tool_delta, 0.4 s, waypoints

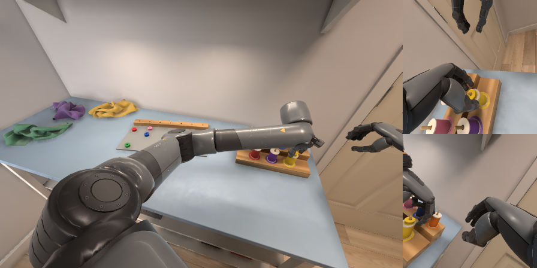R 526 369 396, -18 87 47, 7 -46 88, 23, tips 17 27 123, 25 66 125, 6 66 125, -14 67 121. L 368 448 428, -1 100 1, -85 0 -52, 35, tips 17 -21 124, 26 -73 125, 6 -72 125, -13 -40 66. Base. Head 41 40. Camera 548, 0 64 77, 100 0 0

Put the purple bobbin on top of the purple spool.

R500500500500500500501t500500500i500500500m500500500r499500500 L494505459500500500499t500500500i500500500m500500500r500500500 B500500500 E500500
